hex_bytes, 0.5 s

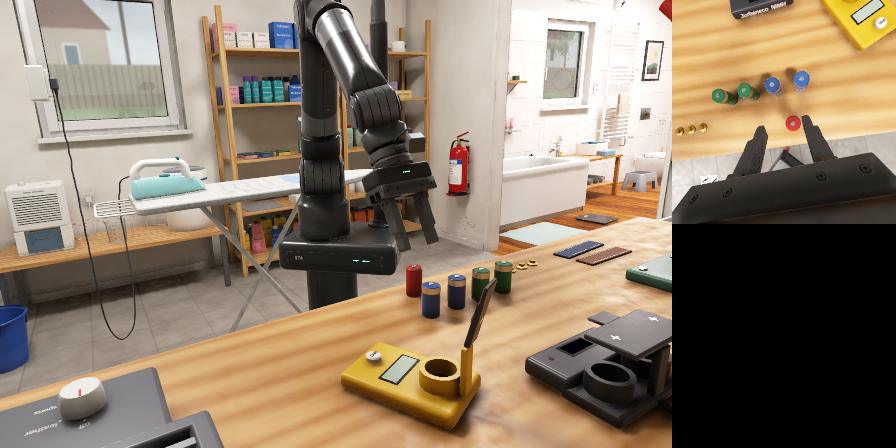R 120 206 664, 24 90 -36, -83 1 -55, 50. Camera 1176, -1 25 97, 100 4 0

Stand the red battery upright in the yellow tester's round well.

77588091C8008008008C2
